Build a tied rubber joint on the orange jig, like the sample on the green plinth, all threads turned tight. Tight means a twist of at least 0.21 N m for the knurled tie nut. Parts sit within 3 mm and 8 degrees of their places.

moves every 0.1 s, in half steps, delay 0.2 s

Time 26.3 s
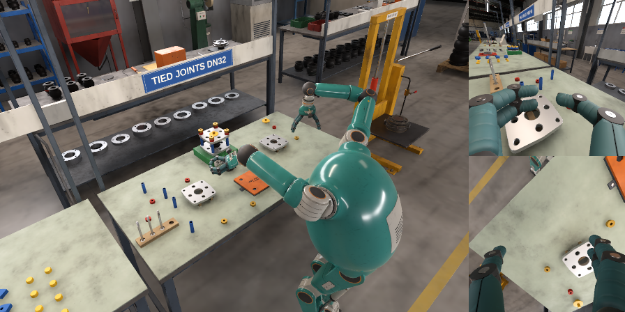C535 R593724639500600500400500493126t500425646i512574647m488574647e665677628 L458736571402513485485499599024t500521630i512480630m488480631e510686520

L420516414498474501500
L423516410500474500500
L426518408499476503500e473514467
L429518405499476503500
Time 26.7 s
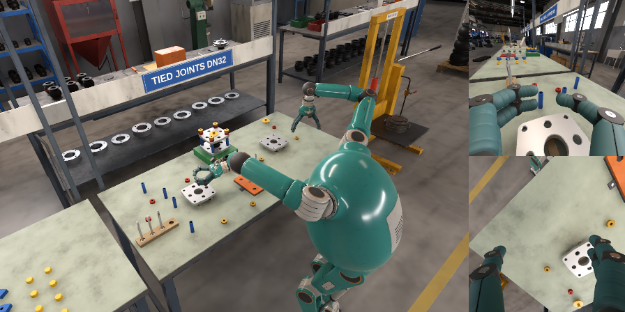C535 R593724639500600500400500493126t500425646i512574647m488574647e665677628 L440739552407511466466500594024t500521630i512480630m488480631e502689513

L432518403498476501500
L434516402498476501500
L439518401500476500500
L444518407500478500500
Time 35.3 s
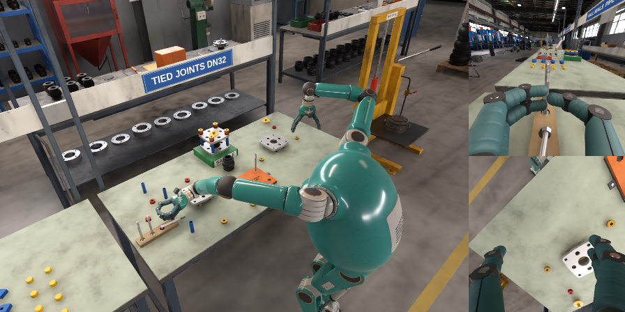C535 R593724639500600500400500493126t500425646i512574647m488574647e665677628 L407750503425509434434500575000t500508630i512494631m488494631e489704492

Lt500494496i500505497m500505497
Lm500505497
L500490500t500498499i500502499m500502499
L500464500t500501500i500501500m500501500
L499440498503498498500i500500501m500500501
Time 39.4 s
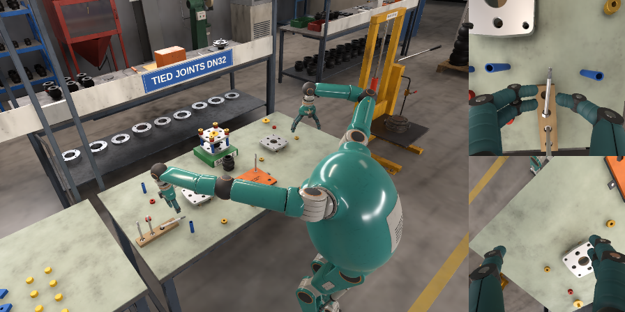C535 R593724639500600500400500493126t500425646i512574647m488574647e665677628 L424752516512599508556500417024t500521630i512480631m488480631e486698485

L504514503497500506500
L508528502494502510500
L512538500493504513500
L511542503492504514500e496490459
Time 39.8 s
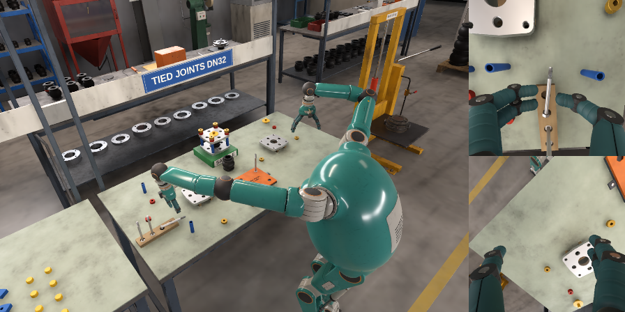C535 R593724639500600500400500493126t500425646i512574647m488574647e665677628 L424754517510599507555500417024t500521630i512480631m488480631e485697480

L514544504490502515500
L514542504492502514500
L510536501495504512500
L507534501495502507500
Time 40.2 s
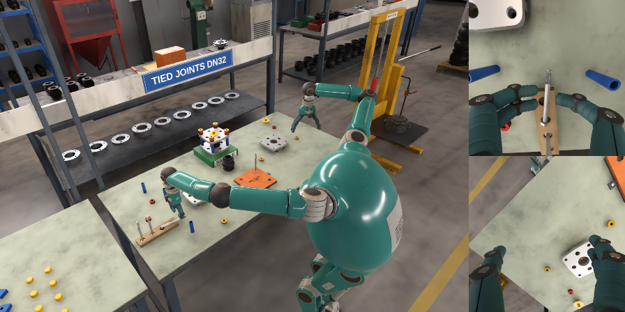C535 R593724639500600500400500493126t500425646i512574647m488574647e665677628 L426763517500600500554500416024t500521630i512480631m488480631e484695470

L503526501497500504500
L501522502
L500520500
L500520500
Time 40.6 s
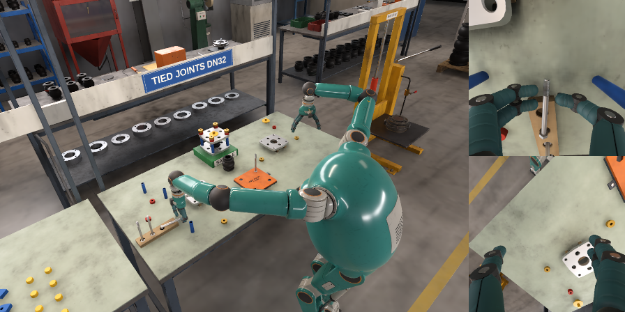C535 R593724639500600500400500493126t500425646i512574647m488574647e665677628 L428770517494600496552500415024t500521630i512480631m488480631e484696468

L500512500
L500504500
Lt500496500i500502500m500502500
Lt500493500i500505500m500505500
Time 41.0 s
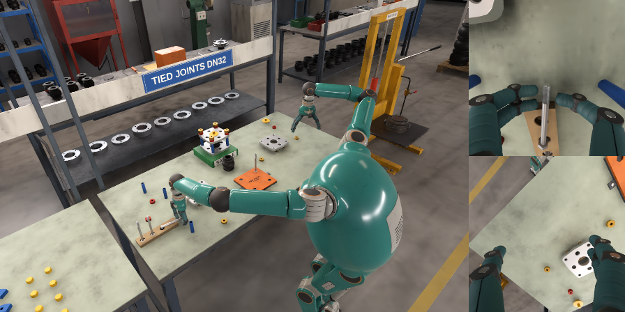C535 R593724639500600500400500493126t500425646i512574647m488574647e665677628 L428774517494600496552500415024t500521630i512480631m488480631e483698468

hold
Li500505500m500505500
Lt500498500i500505500m500505500
Lt500498500i500505500m500505500
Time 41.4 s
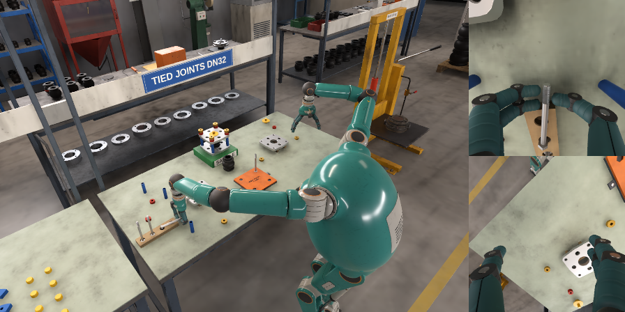C535 R593724639500600500400500493126t500425646i512574647m488574647e665677628 L428774517494600496552500415014t500515630i512484631m488484631e483698468

Lt500497500i500505500m500505500
Lt500497500i500505500m500505500
Lt500501500i500505500m500501500
Lt500499498i500501499m500502499
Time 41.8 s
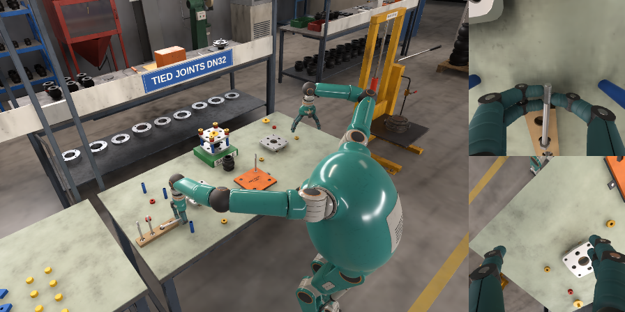C535 R593724639500600500400500493126t500425646i512574647m488574647e665677628 L428774517494600496552500415007t500513630i512489631m488489631e483698468

Lt500496496i500503497m500504497
Lt500492494i500504496m500506496
Lt500492496
Li500505498
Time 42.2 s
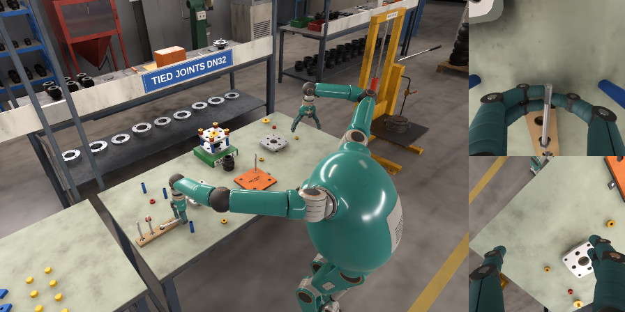C535 R593724639500600500400500493126t500425646i512574647m488574647e665677628 L428774517494600496552500415005t500513629i512491630m488490630e483698468

Lm500504499
Lt500497499i500503499m500503499
Li500503500m500503500
Lt500497499m500503499
Lt500500501i500501500m500501500
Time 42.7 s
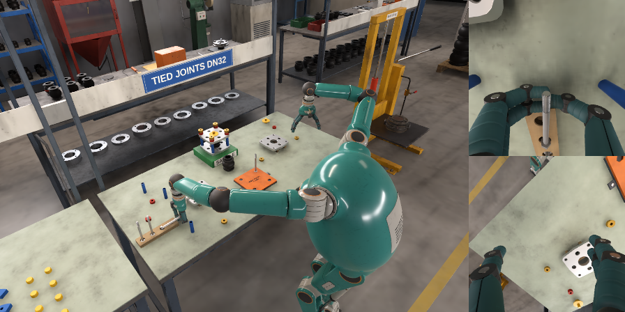C535 R593724639500600500400500493126t500425646i512574647m488574647e665677628 L428774517494600496552500415000t500506626i512496628m488495628e483698468

Lt500506502i500494501m500494501
Lt500512504i500488502m500488502
Lt500513504i500487502m500487502
Lt500509501
Lt500504500
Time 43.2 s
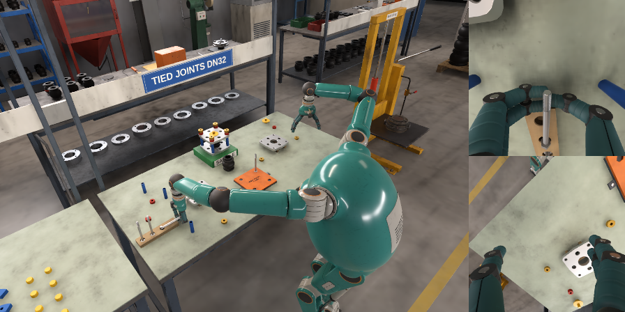C535 R593724639500600500400500493126t500425646i512574647m488574647e665677628 L428774517494600496552500415001t500510628i512492629m488492629e483698468

hold
hold
hold
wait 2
L500496500
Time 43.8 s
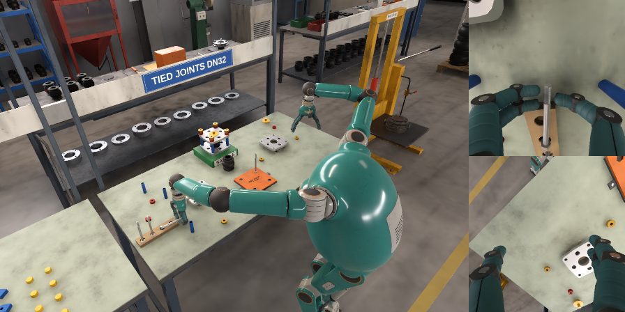C535 R593724639500600500400500493126t500425646i512574647m488574647e665677628 L428774517494600496552500415019t500519630i512483631m488482631e483698468

L500494500t500495500i500504500m500504500
L500494500t500494500i500505500m500505500
Li500505500m500505500
Lt500496500i500505500m500505500
Lt500497500i500505500m500505500
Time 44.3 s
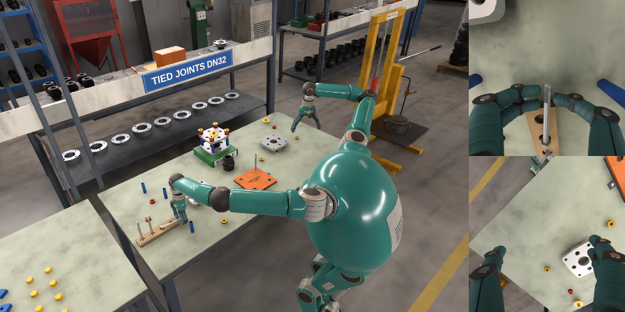C535 R593724639500600500400500493126t500425646i512574647m488574647e665677628 L428773517494600496552500415014t500516630i512485631m488485631e483698468

Lt500497500i500505500m500505500
Lt500501500i500501500m500501500
Lt500498497i500502498m500502498
Lt500495496i500504497m500504497
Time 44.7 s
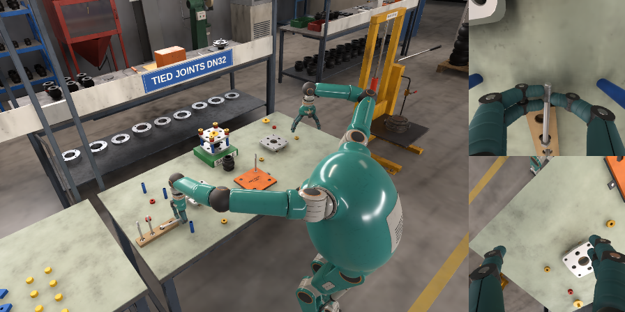C535 R593724639500600500400500493126t500425646i512574647m488574647e665677628 L428773517494600496552500415006t500513630i512489631m488489631e483698468

Lt500492495i500506496m500506496
Lt500493496i500505497m500505497
Li500506497m500506497
hold
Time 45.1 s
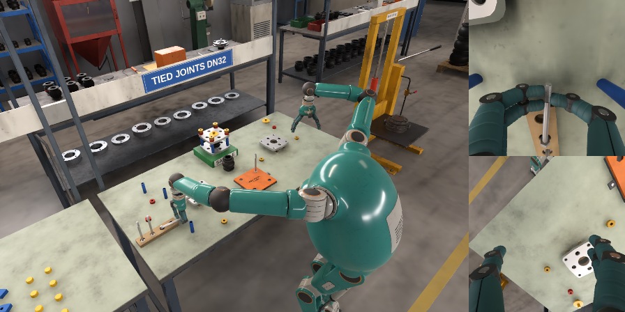C535 R593724639500600500400500493126t500425646i512574647m488574647e665677628 L428773517494600496552500415005t500512629i512490630m488490630e483698468

hold
L500472500
L500442504498504501500
L500426521494520501500
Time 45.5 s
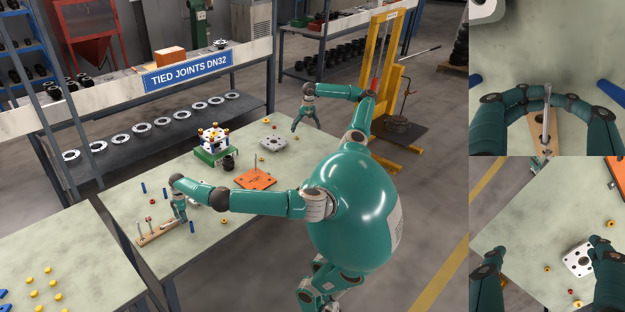C535 R593724639500600500400500493126t500425646i512574647m488574647e665677628 L428772517494600496552500415004t500512629i512490630m488490630e483698468

L501432538488540502500
L501450556482558505500
L502468565479568507500
L504480569477572508500
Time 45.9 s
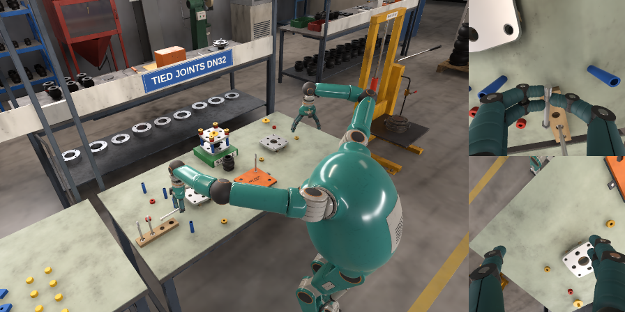C535 R593724639500600500400500493126t500425646i512574647m488574647e665677628 L428758522491599492534495406004t500512628i512490630m488491630e484692472

L506482568477572508500
L508488564477570508500
L509490561477568508500
L511492558475566509500
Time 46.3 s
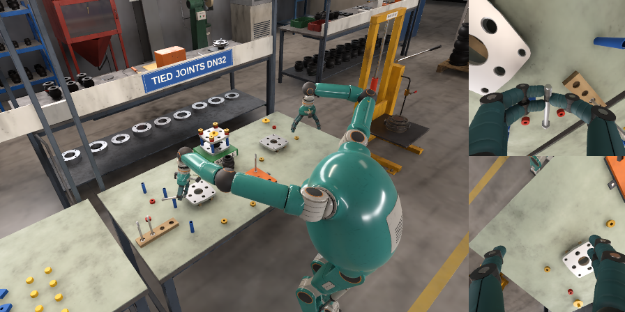C535 R593724639500600500400500493126t500425646i512574647m488574647e665677628 L428753536479596483483479404004t500512628i512490630m488491630e488691488

L513492557475564509500
L516492558476564511500
L517490555476562511500
L519492551475560509500
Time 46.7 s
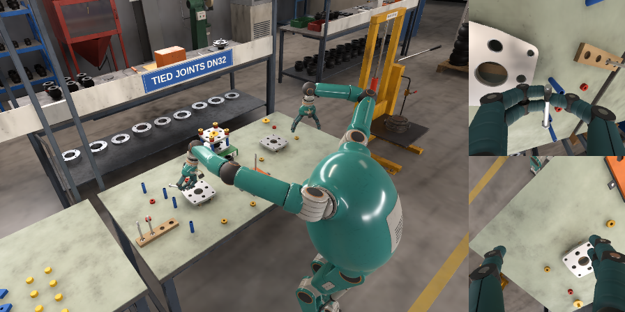C535 R593724639500600500400500493126t500425646i512574647m488574647e665677628 L431751549464591480442461428004t500512628i512490630m488491630e492691498

L521494550475560509500
L523494549476558511500
L526494547476554511500
L528494546476552511500
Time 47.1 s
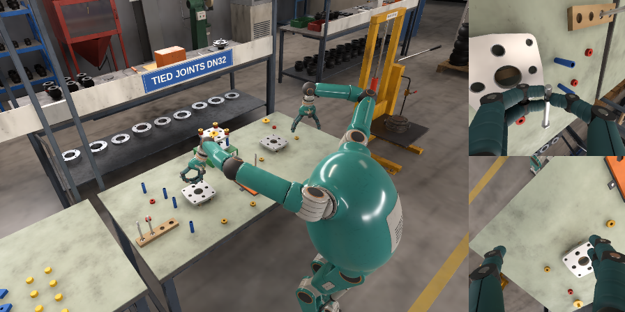C535 R593724639500600500400500493126t500425646i512574647m488574647e665677628 L434749560449584483421447469004t500512628i512491630m488491630e495689503

L530494543475552512500
L533496539475550512500e514478513
L534494536475548512500e514478513
L536496535476546514500
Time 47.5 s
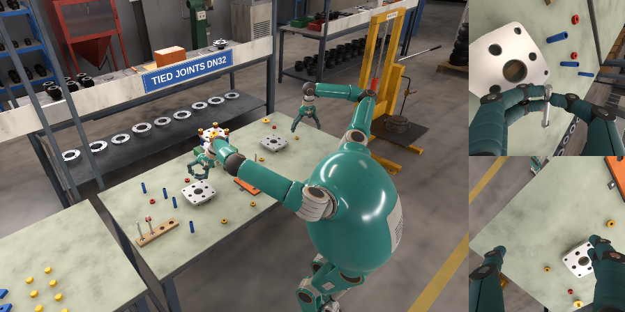C535 R593724639500600500400500493126t500425646i512574647m488574647e665677628 L440748570437577490422438512004t500512628i512491630m488491630e497686506

L536498537476544514500
L537496534476544515500
L538496532477544517500
L542496530476542515500
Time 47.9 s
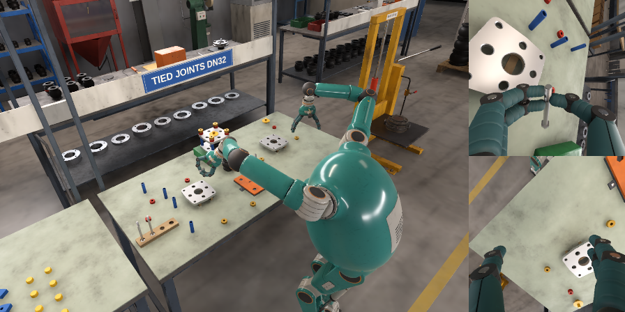C535 R593724639500600500400500493126t500425646i512574647m488574647e665677628 L447747578428569499439437548004t500512628i512491630m488491630e500683509

L543496529476540515500
L543496529477538517500
L545498523477536517500
L547496522477536517500
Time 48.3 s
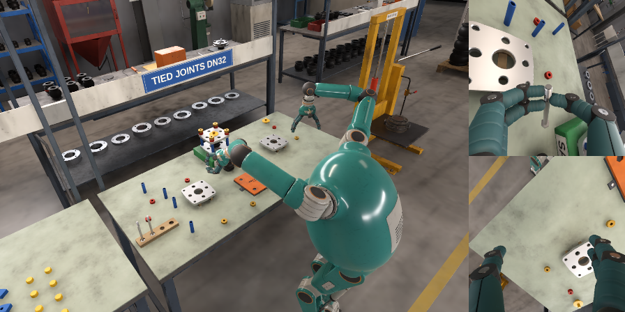C535 R593724639500600500400500493126t500425646i512574647m488574647e665677628 L456746585421561511466442574004t500512628i512491630m488491630e503679510

L548496521477534517500t500494497i500506497m500506496
L550498520477534517500
L550498516477534517500
L552498515477532517500e524478514
